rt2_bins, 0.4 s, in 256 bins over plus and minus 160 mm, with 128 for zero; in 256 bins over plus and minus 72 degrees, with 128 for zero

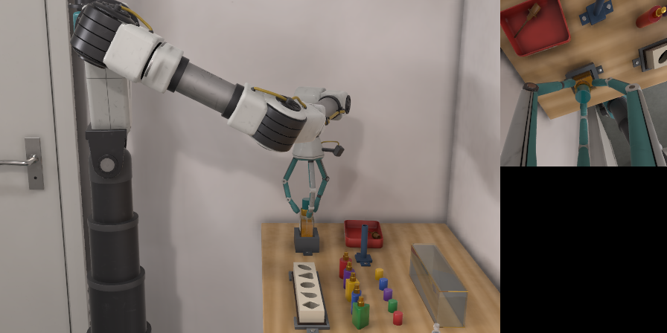R 500 88 104, 0 0 -100, -86 -52 0, 39, tips 0 -26 199, 22 13 199, -23 13 199. Base. Camera 154 -1586 684, 11 96 -26, 99 -12 0

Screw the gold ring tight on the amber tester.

0 128 128 128 128 128 213 198 128 128 128 128 128 128 128 128 128 128 128 128
